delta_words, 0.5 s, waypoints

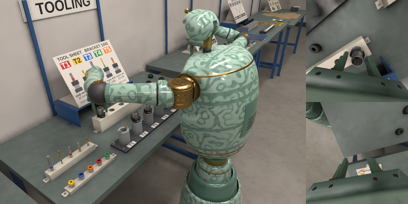R 266 533 1588, -1 100 0, -78 -1 63, 54. L -309 673 1150, 0 100 1, -99 0 -16, 52. Base. Camera 1602, -2 48 88, 100 4 0

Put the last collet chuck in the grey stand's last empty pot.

R right 0 L up 1 near 1 close 52
